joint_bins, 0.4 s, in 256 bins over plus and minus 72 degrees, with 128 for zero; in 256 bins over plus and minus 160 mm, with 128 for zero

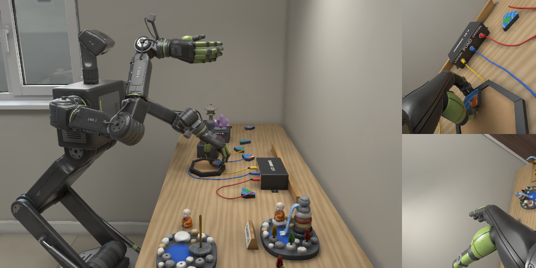R joints 85 20 -32 110 20 -90 142, 558 -95 535, 72 67 15, 69 -69 -23, 96, tips 15 -12 123, 21 106 124, 4 106 125, -13 107 122, -28 104 102. L joints 58 21 -61 102 21 -102 57, 534 89 38, 4 19 -98, -100 -6 -5, 31, tips 15 -23 124, 24 -68 126, 6 -70 125, -10 -42 58, -22 -41 52. Torso joints 328. Base. Camera 906 -1349 579, -28 92 -27, 96 29 -1

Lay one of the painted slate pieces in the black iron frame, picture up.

128 128 128 128 128 128 128 255 128 128 128 128 128 128 128 128 128 128 128 128 128 128 128 128 128 128 127 128 129 128 43 128 128 128 128 128 128 128 128 128 128 128 128 128 128 128 128 128 128 128
